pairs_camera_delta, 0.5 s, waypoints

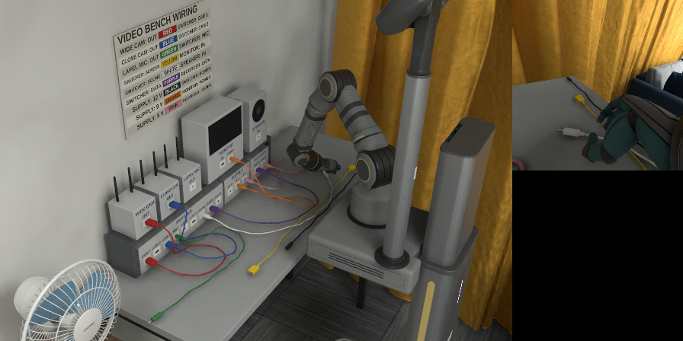R 245 2 2170, 2 35 94, 100 2 -3, 12, tips 14 22 91, 15 56 91, 6 37 62. Base. Camera 1174, 0 -85 -52

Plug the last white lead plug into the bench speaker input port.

position x=+7 y=+13 z=+58 rotation rx=-0.1 ry=-12.0 rz=-7.5 grip=+1 thumb thumb_x=+0 thumb_y=+0 thumb_z=+0 index index_x=+0 index_y=+0 index_z=+0 middle middle_x=+0 middle_y=+0 middle_z=-1 | base forward=+0 left=+0 turn_left=+0.0
